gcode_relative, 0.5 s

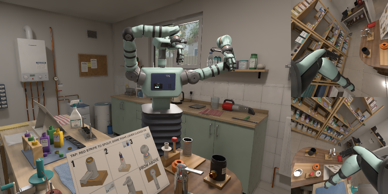R 342 59 609, -1 0 -100, 100 0 -1, 81, tips 13 -10 103, 18 89 104, 3 90 105. L 323 373 558, 0 -1 -100, -100 0 0, 81, tips 13 10 103, 18 -89 104, 3 -90 105. Base. Camera 1370 -212 571, -98 7 -17, 7 100 -1

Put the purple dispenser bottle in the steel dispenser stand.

T1 G91 G1 X-2.0 Y-5.2 Z0.5 A0.2 B-0.2 C0.0 S80.6
T2 G91 G1 X-2.3 Y-4.9 Z1.7 A0.2 B-0.2 C0.0 S80.6
M100 (base) 6.3 7.5 1.2
